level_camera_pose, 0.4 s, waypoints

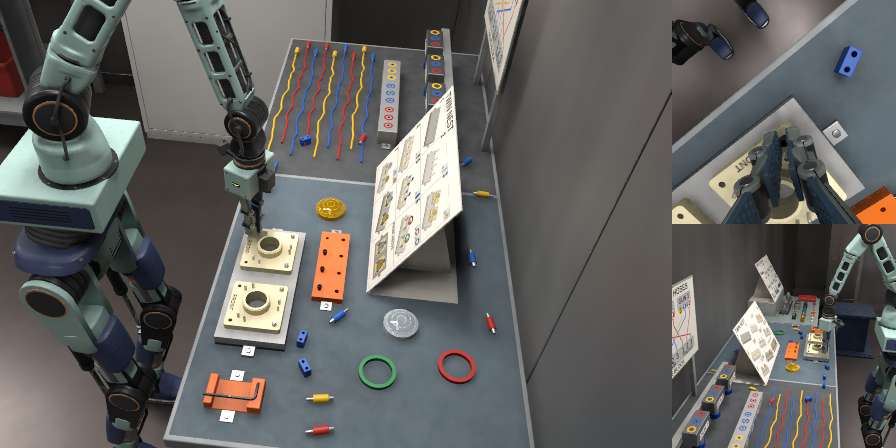R -137 937 943, 0 100 0, 49 0 87, 8. Base. Camera 1001, 3 70 71, 100 -4 0
R466734486500600500549500587008 B500500500

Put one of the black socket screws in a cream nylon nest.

R466734486500600499583500557000
